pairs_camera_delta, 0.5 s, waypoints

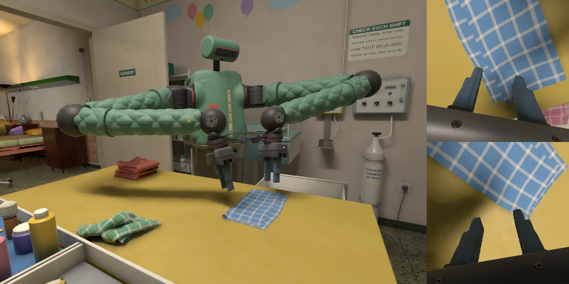R 44 139 691, 22 98 1, 31 -6 -95, 41. L 203 126 751, -4 100 -8, -36 6 93, 41. Base. Camera 1143, -2 -99 -16

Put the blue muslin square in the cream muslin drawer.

R: position x=+39 y=-1 z=+29 rotation rx=+9.9 ry=+29.9 rz=+3.7 | L: position x=+8 y=+14 z=-56 rotation rx=+9.4 ry=+32.1 rz=+8.0 | base forward=+0 left=+0 turn_left=+0.0
